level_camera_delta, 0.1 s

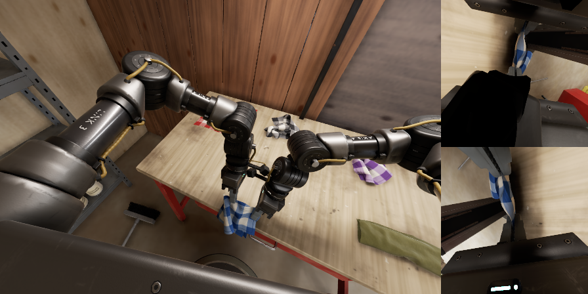R 116 581 183, -33 91 -25, 37 37 85, 4. L 44 553 230, -4 92 -39, -43 -37 -82, 2. Base. Camera 1446, 0 77 64, 100 0 0

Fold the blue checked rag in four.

R500500500500500500497 L500500500500500500498
